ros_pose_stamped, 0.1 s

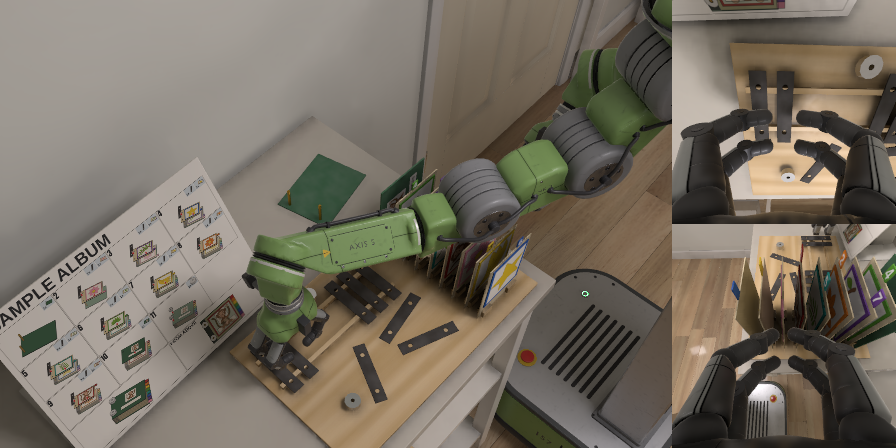R 212 276 152, 1 71 -71, 100 0 2, 8, tips 18 -12 147, 18 12 147, -18 12 146, -18 -12 146. L 335 705 55, 0 -1 -100, -1 -100 1, 23, tips 18 19 131, 18 -19 131, -18 -19 131, -18 19 131. Base. Camera -164 1092 1236, 42 -42 -80, -72 -70 -1
right_pose: {position: {x: 0.2120, y: 0.2765, z: 0.1524}, orientation: {x: -0.649, y: -0.658, z: -0.277, w: 0.264}}
right_gripper: {position: 0.0084}
right_thumb: {thumb_x: 0.0184, thumb_y: -0.0125, thumb_z: 0.1468}
right_index: {index_x: 0.0184, index_y: 0.0119, index_z: 0.1469}
right_middle: {middle_x: -0.0184, middle_y: 0.0121, middle_z: 0.1463}
right_ring: {ring_x: -0.0184, ring_y: -0.0121, ring_z: 0.1463}
left_pose: {position: {x: 0.3347, y: 0.7051, z: 0.0552}, orientation: {x: 1.000, y: -0.003, z: -0.001, w: 0.006}}
left_gripper: {position: 0.0229}
left_thumb: {thumb_x: 0.0184, thumb_y: 0.0194, thumb_z: 0.1306}
left_index: {index_x: 0.0184, index_y: -0.0195, index_z: 0.1306}
left_middle: {middle_x: -0.0184, middle_y: -0.0192, middle_z: 0.1309}
left_ring: {ring_x: -0.0184, ring_y: 0.0194, ring_z: 0.1306}
base: {forward: 0.0000, left: 0.0000, turn_left: 0.000}

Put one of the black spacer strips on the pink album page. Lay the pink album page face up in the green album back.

right_pose: {position: {x: 0.2092, y: 0.2776, z: 0.1530}, orientation: {x: -0.648, y: -0.659, z: -0.275, w: 0.264}}
right_gripper: {position: 0.0086}
right_thumb: {thumb_x: 0.0184, thumb_y: -0.0131, thumb_z: 0.1467}
right_index: {index_x: 0.0184, index_y: 0.0121, index_z: 0.1470}
right_middle: {middle_x: -0.0184, middle_y: 0.0118, middle_z: 0.1471}
right_ring: {ring_x: -0.0184, ring_y: -0.0119, ring_z: 0.1471}
left_pose: {position: {x: 0.3329, y: 0.7077, z: 0.0549}, orientation: {x: 1.000, y: -0.001, z: -0.002, w: 0.003}}
left_gripper: {position: 0.0230}
left_thumb: {thumb_x: 0.0184, thumb_y: 0.0199, thumb_z: 0.1297}
left_index: {index_x: 0.0184, index_y: -0.0197, index_z: 0.1308}
left_middle: {middle_x: -0.0184, middle_y: -0.0194, middle_z: 0.1313}
left_ring: {ring_x: -0.0184, ring_y: 0.0197, ring_z: 0.1307}
